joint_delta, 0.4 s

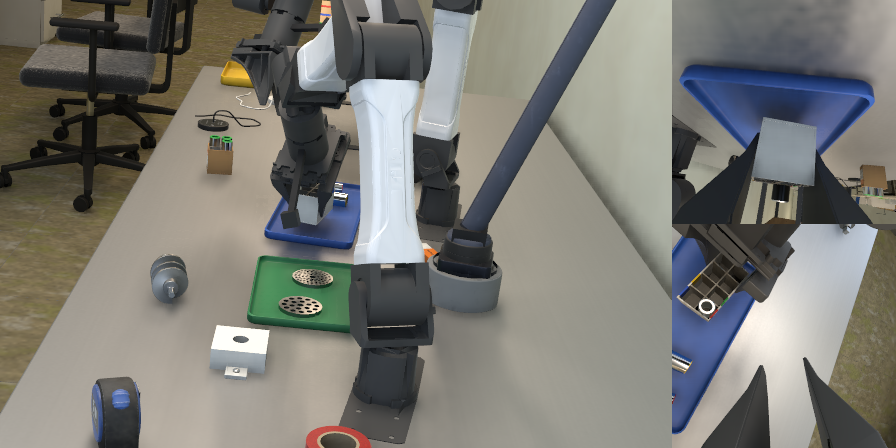R joints -8 -1 103 72 58 35, 324 -223 169, 15 51 -84, 62 62 49, 34. L joints 63 25 100 19 69 -26, 243 -144 41, -6 -66 -75, 99 -10 1, 41. Camera -19 1354 565, 13 -93 -34, -98 -18 11

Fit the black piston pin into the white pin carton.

L502511521476500502497
